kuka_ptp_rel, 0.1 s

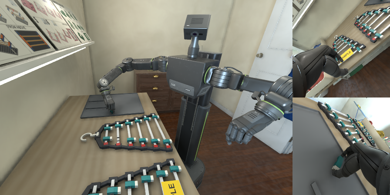R joints 79 67 -99 86 126 -61 -85, 473 -314 21, 1 0 -100, 3 100 0, 30, tips 12 9 105, 12 66 105, 6 37 63, -8 33 55, -18 33 50. L joints 100 104 -85 118 105 -69 -16, 382 413 224, 0 0 -100, -86 50 0, 14, tips 12 -21 105, 13 -58 105, 6 -36 62, -8 -34 55, -18 -33 50. Torso joints 692. Base. Camera 823 479 523, -59 -69 -42, -77 63 4

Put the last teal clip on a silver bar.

R: GRIP(14.0)
R: SET_thumb({thumb_x 0.0, thumb_y 6.0, thumb_z -1.0})
R: SET_index({index_x 0.0, index_y -5.2, index_z -1.0})
R: SET_middle({middle_x 0.0, middle_y 0.0, middle_z -2.0})
R: SET_ring({ring_x 0.0, ring_y -0.5, ring_z -1.6})
R: SET_little({little_x -0.2, little_y 0.0, little_z -2.0})
